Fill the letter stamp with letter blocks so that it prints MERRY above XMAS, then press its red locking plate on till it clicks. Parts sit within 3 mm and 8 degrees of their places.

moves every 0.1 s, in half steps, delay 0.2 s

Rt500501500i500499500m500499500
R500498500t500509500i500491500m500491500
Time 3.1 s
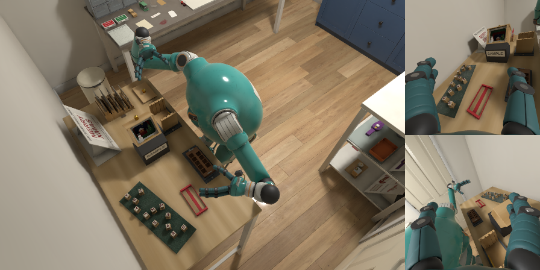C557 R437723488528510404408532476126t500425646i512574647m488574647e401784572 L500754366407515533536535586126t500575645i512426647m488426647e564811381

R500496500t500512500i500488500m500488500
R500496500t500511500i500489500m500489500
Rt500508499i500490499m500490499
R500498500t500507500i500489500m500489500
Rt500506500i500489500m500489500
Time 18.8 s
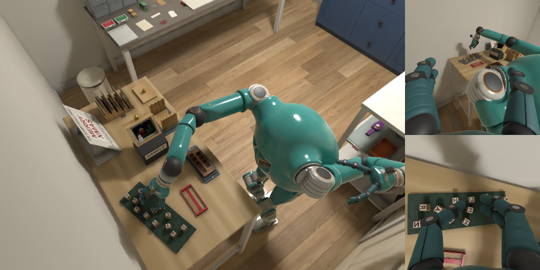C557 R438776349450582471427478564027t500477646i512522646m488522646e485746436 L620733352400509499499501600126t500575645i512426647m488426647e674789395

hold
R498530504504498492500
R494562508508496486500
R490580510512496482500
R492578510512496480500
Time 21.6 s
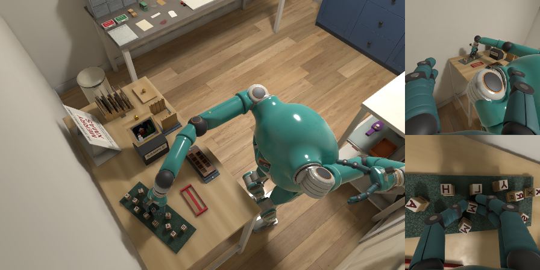C557 R436801351465591479422484561013t500483646i512513646m488514647e487756431 L620733352400509499499501600126t500575645i512426647m488426647e674789395

R502458500t500508496i500495498m500493497
R502450502
R506466512502494500500t500506498m500493498
R514482524504484500500m500492498
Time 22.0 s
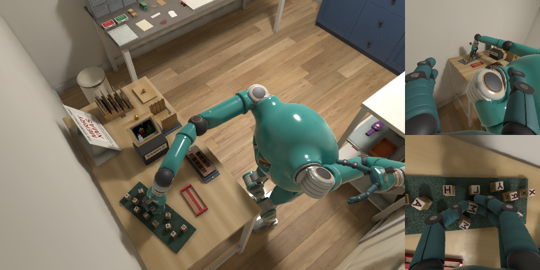C557 R436796351465591479422484561009t500485645i512510645m488514646e487753430 L620733352400509499499501600126t500575645i512426647m488426647e674789395

R526490548508468500500
R540486570510452500500i500499500m500491497
R552486590512440500500
R560486600514432502500e467510616
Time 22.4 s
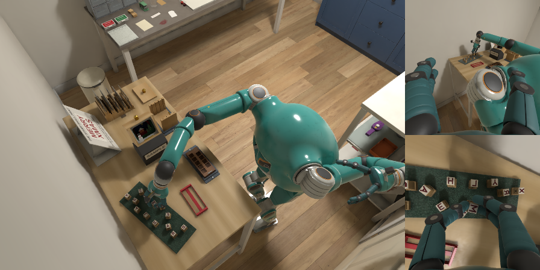C557 R440790356467592477415482549008t500486644i512508644m488514647e483751439 L620733352400509499499501600126t500575645i512426647m488426647e674789395

R562490604516430504500
R562492604516430506500
R564496604514428506500
R564500604512428508500
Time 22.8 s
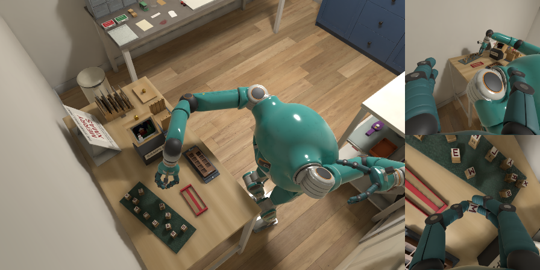C557 R452787377477593473403476502007t500486645i512507644m488514647e476753464 L620733352400509499499501600126t500575645i512426647m488426647e674789395

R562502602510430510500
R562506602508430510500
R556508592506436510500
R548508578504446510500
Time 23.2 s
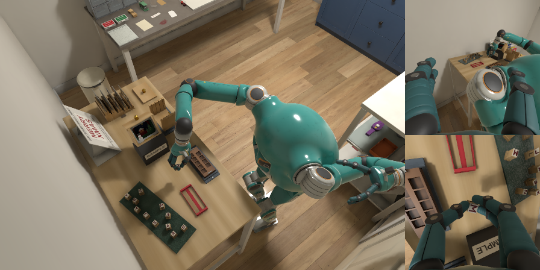C557 R467787400484594471418471450007t500486645i512507644m488514647e478753488 L620733352400509499499501600126t500575645i512426647m488426647e674789395

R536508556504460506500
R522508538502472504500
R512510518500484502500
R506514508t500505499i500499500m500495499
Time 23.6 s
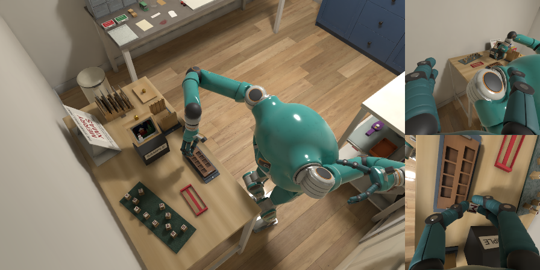C557 R478789417489594468448467421007t500486645i512507644m488514647e484754507 L620733352400509499499501600126t500575645i512426647m488426647e674789395

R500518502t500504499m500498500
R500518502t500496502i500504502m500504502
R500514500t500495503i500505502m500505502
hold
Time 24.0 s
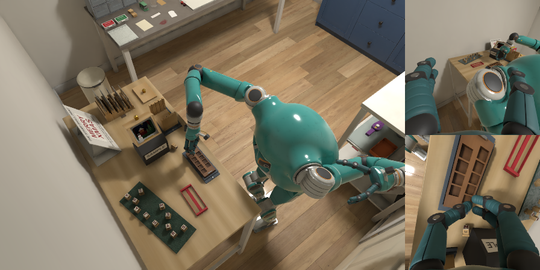C557 R479791420490594468454467418000t500492643i512507644m488506644e486755511 L620733352400509499499501600126t500575645i512426647m488426647e674789395

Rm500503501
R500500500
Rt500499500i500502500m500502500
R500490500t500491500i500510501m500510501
